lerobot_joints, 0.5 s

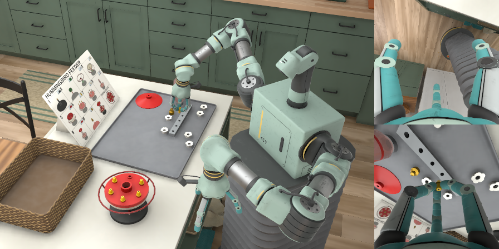R joints 65 120 -96 117 -119 66 104, 144 -628 97, 4 -14 -99, 51 85 -10, 7, tips 0 -8 146, 15 9 145, -8 5 146. L joints 109 35 -86 111 -112 121 -54, 430 142 324, 0 0 -100, 0 -100 0, 142, tips 0 82 147, 71 -41 147, -71 -41 147. Torso joints 387. Base. Camera 921 884 1362, -37 -68 -63, -88 47 1
{"right_j1.pos": 64.6, "right_j2.pos": 120.0, "right_j3.pos": -96.3, "right_j4.pos": 116.7, "right_j5.pos": -119.0, "right_j6.pos": 66.5, "right_j7.pos": 104.0, "right_grip.pos": 5, "right_thumb_x.pos": 0.0, "right_thumb_y.pos": -8.4, "right_thumb_z.pos": 146.4, "right_index_x.pos": 14.5, "right_index_y.pos": 8.7, "right_index_z.pos": 145.3, "right_middle_x.pos": -7.6, "right_middle_y.pos": 5.3, "right_middle_z.pos": 145.8, "left_j1.pos": 108.5, "left_j2.pos": 35.5, "left_j3.pos": -86.4, "left_j4.pos": 110.7, "left_j5.pos": -112.2, "left_j6.pos": 121.1, "left_j7.pos": -54.4, "left_grip.pos": 100, "left_thumb_x.pos": 0.0, "left_thumb_y.pos": 82.0, "left_thumb_z.pos": 146.6, "left_index_x.pos": 71.1, "left_index_y.pos": -41.0, "left_index_z.pos": 146.5, "left_middle_x.pos": -71.1, "left_middle_y.pos": -41.0, "left_middle_z.pos": 146.5, "t1.pos": 386.9, "forward.pos": 0.0, "left.pos": 0.0, "turn_left.pos": 0.0}

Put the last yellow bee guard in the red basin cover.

{"right_j1.pos": 59.3, "right_j2.pos": 102.6, "right_j3.pos": -75.7, "right_j4.pos": 125.2, "right_j5.pos": -125.8, "right_j6.pos": 88.4, "right_j7.pos": 106.8, "right_grip.pos": 0, "right_thumb_x.pos": 0.0, "right_thumb_y.pos": -2.7, "right_thumb_z.pos": 143.5, "right_index_x.pos": 8.5, "right_index_y.pos": 6.7, "right_index_z.pos": 142.3, "right_middle_x.pos": -2.6, "right_middle_y.pos": 1.3, "right_middle_z.pos": 142.8, "left_j1.pos": 108.6, "left_j2.pos": 35.5, "left_j3.pos": -86.3, "left_j4.pos": 110.9, "left_j5.pos": -112.2, "left_j6.pos": 121.1, "left_j7.pos": -54.3, "left_grip.pos": 100, "left_thumb_x.pos": 0.0, "left_thumb_y.pos": 82.0, "left_thumb_z.pos": 146.6, "left_index_x.pos": 71.1, "left_index_y.pos": -41.0, "left_index_z.pos": 146.5, "left_middle_x.pos": -71.1, "left_middle_y.pos": -41.0, "left_middle_z.pos": 146.5, "t1.pos": 386.9, "forward.pos": -0.1, "left.pos": -0.2, "turn_left.pos": 0.0}
